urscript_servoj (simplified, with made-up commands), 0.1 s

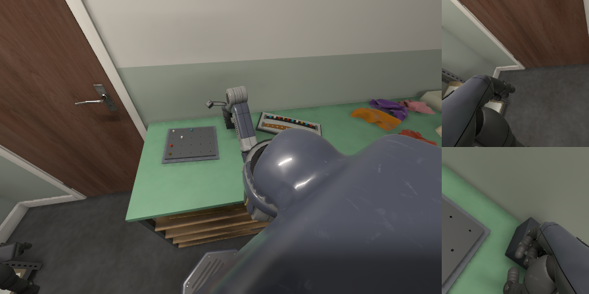R joints 58 40 -20 91 10 -91 7, 457 -544 108, -1 0 -100, 75 -66 0, 6, tips 18 31 106, 18 63 107, 6 43 73, -10 40 66, -22 39 59. L joints 60 54 -67 124 40 -98 38, 442 220 150, 0 0 -100, -100 0 0, 96, tips 15 12 123, 21 -106 124, 4 -106 125, -13 -107 122, -28 -104 102. Torso joints 558. Base. Head -50 48. Camera 84 -61 597, 43 -51 -75, -76 -65 0
right: servoj([1.0109, 0.6943, -0.3462, 1.5917, 0.1829, -1.5960, 0.1167])
right: rq_move(238)
right: set_thumb([0.018, 0.031, 0.106])
right: set_index([0.018, 0.063, 0.107])
right: set_middle([0.006, 0.043, 0.073])
right: set_ring([-0.010, 0.040, 0.066])
right: set_little([-0.022, 0.039, 0.059])
left: servoj([1.0517, 0.9392, -1.1745, 2.1604, 0.6951, -1.7170, 0.6586])
left: rq_move(0)
left: set_thumb([0.015, 0.012, 0.123])
left: set_index([0.021, -0.106, 0.124])
left: set_middle([0.004, -0.106, 0.125])
left: set_ring([-0.013, -0.107, 0.122])
left: set_little([-0.028, -0.104, 0.102])
set_torso([0.558])
set_base([0.000, 0.000, 0.0000])
set_head([-0.8672, 0.8412])

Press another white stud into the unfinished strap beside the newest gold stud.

right: servoj([0.9176, 0.7083, -0.3732, 1.5724, 0.1776, -1.5868, 0.1654])
right: rq_move(239)
right: set_thumb([0.018, 0.032, 0.106])
right: set_index([0.018, 0.061, 0.107])
right: set_little([-0.021, 0.039, 0.060])
set_base([0.000, 0.000, 0.0002])
set_head([-0.8652, 0.8412])
